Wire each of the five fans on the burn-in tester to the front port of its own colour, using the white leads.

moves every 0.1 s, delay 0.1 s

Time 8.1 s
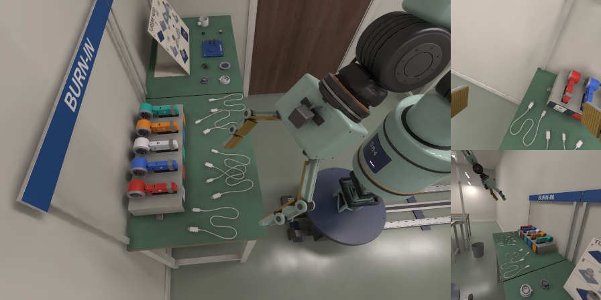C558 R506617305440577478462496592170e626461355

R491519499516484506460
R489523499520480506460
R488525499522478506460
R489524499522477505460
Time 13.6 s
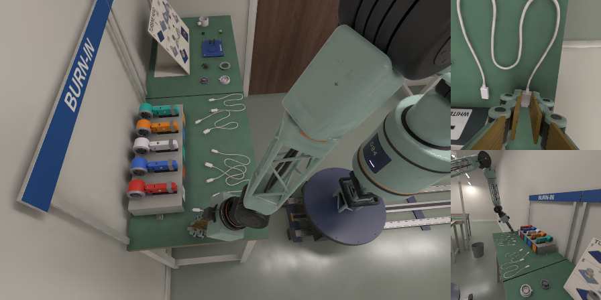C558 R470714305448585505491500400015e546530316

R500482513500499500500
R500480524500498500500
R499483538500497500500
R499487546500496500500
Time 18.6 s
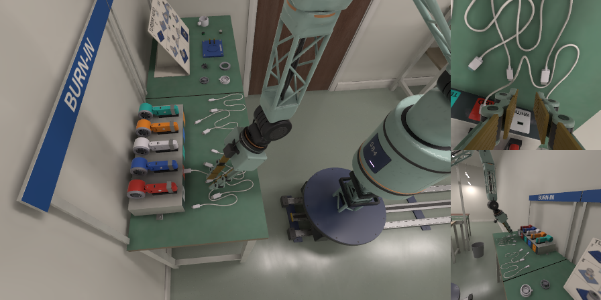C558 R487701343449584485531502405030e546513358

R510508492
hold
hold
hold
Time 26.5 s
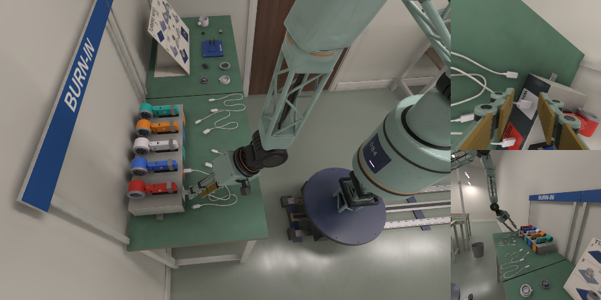C558 R472699332436577494427437475042e546517343

R505503495474529503500
R506505495473528502500
R505505496472528503500
R504505496472528503500
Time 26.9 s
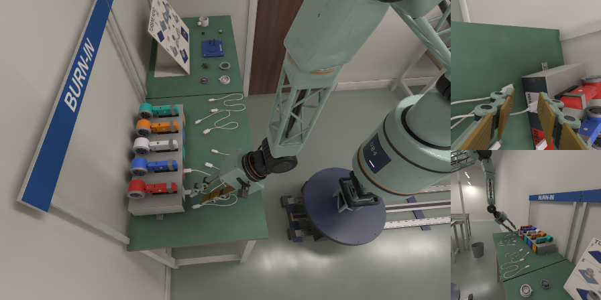C558 R474700330430571493431436533042e543521339

R504506496472527503500
R504506497471526503500
R504506496471525503500
R504506497475521502500
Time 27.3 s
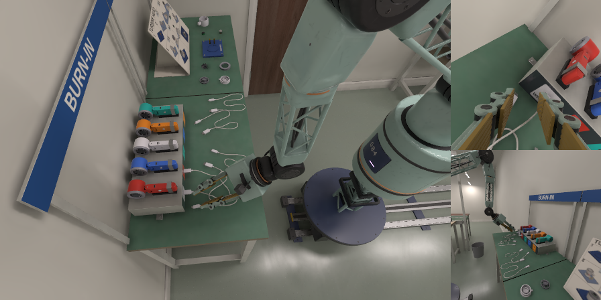C558 R476702329425566493456458580042e540528335

R503504497480516502500
R502502499488510501500
hold
hold
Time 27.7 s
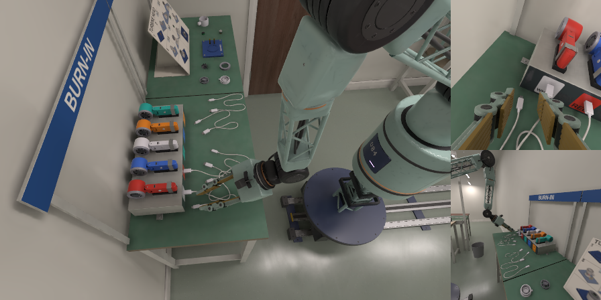C558 R477704328422562493475479595042e538533332

hold
R496504499500500500480
R493508499
R489514498498501500500
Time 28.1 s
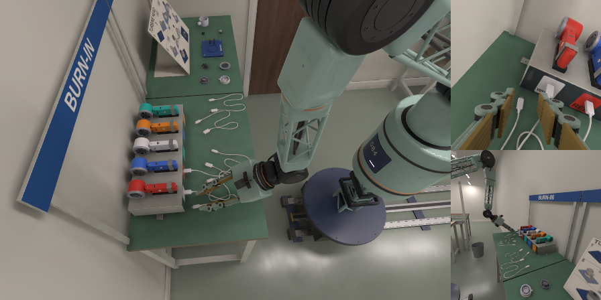C558 R476705328422562493475479595037e537533332

R488517497
R491518498498502500500
R495515499497502500500
R499510500
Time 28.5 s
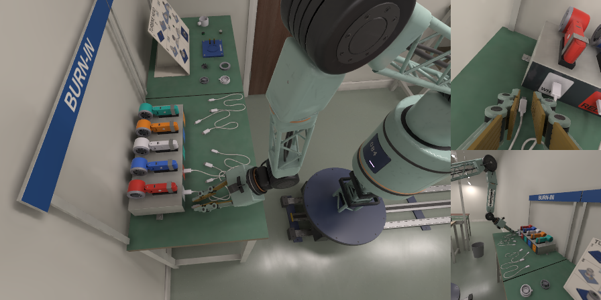C558 R472712327422562493478482596022e534540331

R499507500499501500500
hold
hold
hold
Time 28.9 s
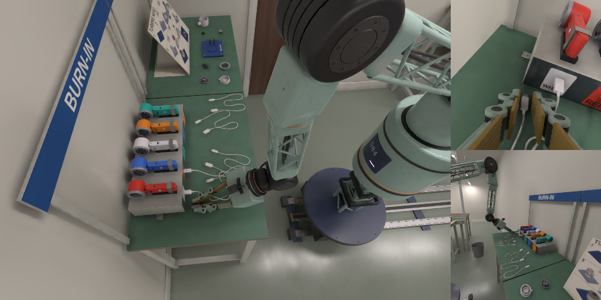C558 R472714327422562493479484596022e532544330

R500501500500500500478
hold
hold
hold
hold
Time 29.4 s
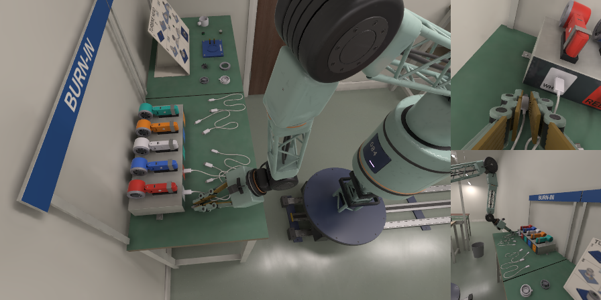C558 R472714327422562493479484596012e532544330

hold
hold
hold
R500494500502498500500
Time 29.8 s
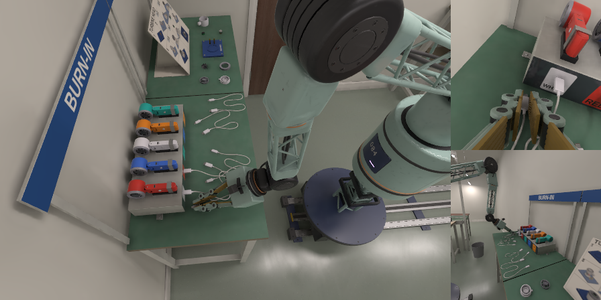C558 R472714327422562493479484596011e532544330

R499486500505495500500
R499475500515487500500
R499467501524480500500
R499464502528475500500
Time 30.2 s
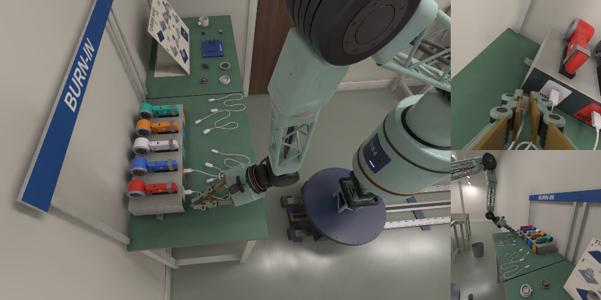C558 R472707327422562492466469589011e535538332

R499467503529473500500
R498470503530472500500
R497470503529472501500
R496470504529472501500
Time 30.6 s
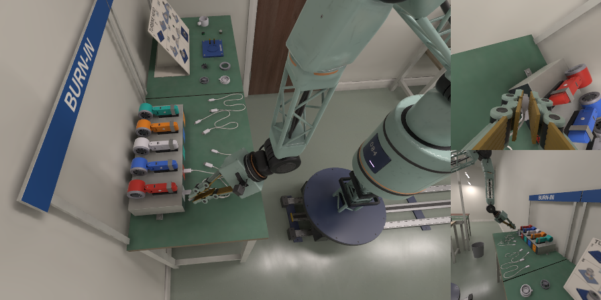C558 R471693328426566490438437548011e544521338

R494472506529472501500
R492475510529471501500
R490476514529470501500
R486478515529469502500
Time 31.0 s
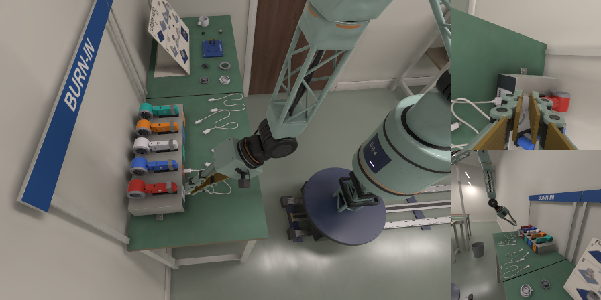C558 R468681331429570489431428488011e553508345

R483481513529468502500
R479486511529468503500
R474493506530467503500
R468498502531465503500
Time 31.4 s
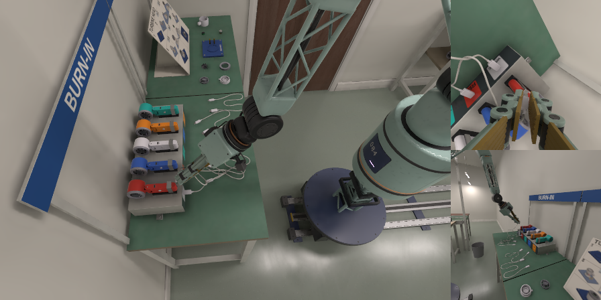C558 R461674337433573486454445431011e557501354

R465502500531464503500
R464504499531462504500
R468507499527466504500
R476509499520474504500
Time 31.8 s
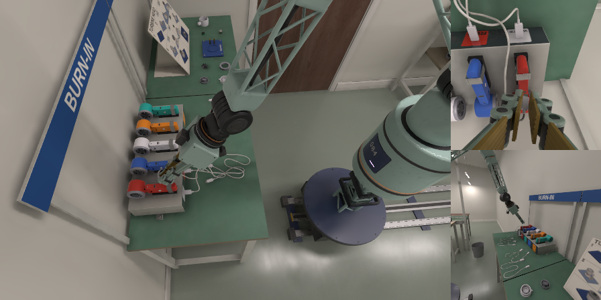C558 R446675337438578486503485401011e554505357

R486509500512484503500
R494509500
R499506500
hold
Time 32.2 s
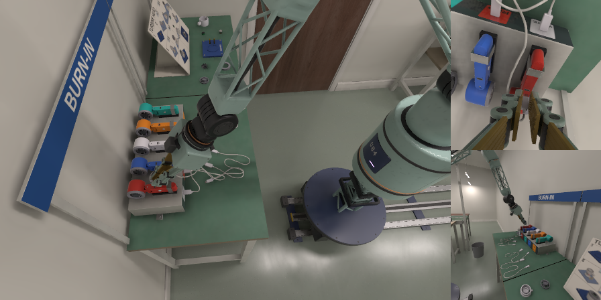C558 R440679337439578485523500403011e549510357

hold
R500500499500500500500
hold
hold
